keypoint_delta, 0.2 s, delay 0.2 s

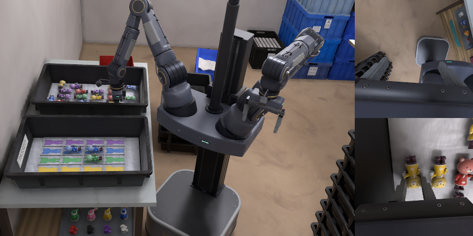R -204 1154 1634, 0 100 0, -21 0 98, 30. L 378 809 1119, 0 100 0, -87 0 50, 110. Base. Camera 1184, 6 59 81, 100 -9 0

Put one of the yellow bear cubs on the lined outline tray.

R501436497500499508498499491 L500500500 B500500500
